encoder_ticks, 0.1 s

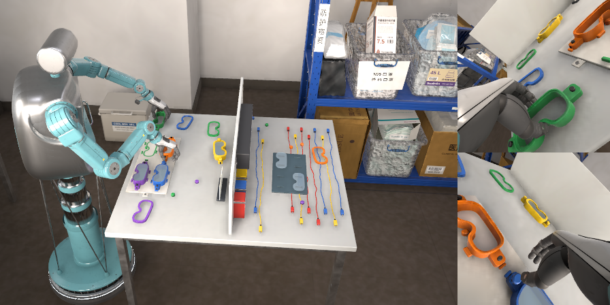R joints 27 -1 -43 88 -11 -83 50, 476 -26 60, -6 1 -100, 99 -13 -6, 30, tips 16 24 124, 21 69 126, 4 69 125. L joints 48 57 -72 70 85 -26 -16, 517 399 25, 0 0 -100, -93 36 0, 41, tips 15 -18 124, 21 -74 125, 4 -74 125. Torso joints 387. Base. Camera 195 -1877 1483, 24 76 -60, 95 -30 1
2350,2040,1562,3049,1925,1099,2619,30,16,24,124,21,69,126,4,69,125,2598,2695,1226,2842,3013,1757,1862,41,15,-18,124,21,-74,125,4,-74,125,387,0,0,2048

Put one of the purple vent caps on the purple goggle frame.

2358,2061,1579,3045,1948,1119,2597,30,16,24,124,21,69,126,5,69,125,2612,2722,1220,2902,2956,1742,1940,26,15,-28,123,21,-68,125,4,-71,124,387,0,0,2048
